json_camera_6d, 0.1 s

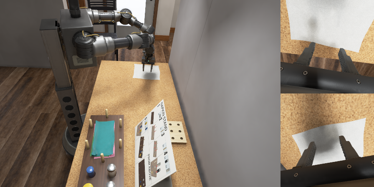R 63 -210 1558, -6 76 65, -100 -8 -1, 58. L 72 -340 1711, -7 76 65, -100 -8 -1, 58. Base. Camera 934, 6 -76 -65
{"right": {"position": [0.063, -0.210, 1.558], "rotation": [-0.044, 0.647, -0.761, -0.997, -0.076, -0.008], "gripper": 0.058}, "left": {"position": [0.072, -0.340, 1.711], "rotation": [-0.047, 0.647, -0.761, -0.996, -0.083, -0.010], "gripper": 0.058}, "base": [0.000, 0.000, 0.000]}

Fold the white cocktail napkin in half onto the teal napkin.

{"right": {"position": [0.063, -0.209, 1.559], "rotation": [-0.042, 0.648, -0.761, -0.997, -0.074, -0.008], "gripper": 0.058}, "left": {"position": [0.072, -0.340, 1.712], "rotation": [-0.046, 0.644, -0.764, -0.997, -0.075, -0.003], "gripper": 0.058}, "base": [0.000, 0.000, 0.000]}
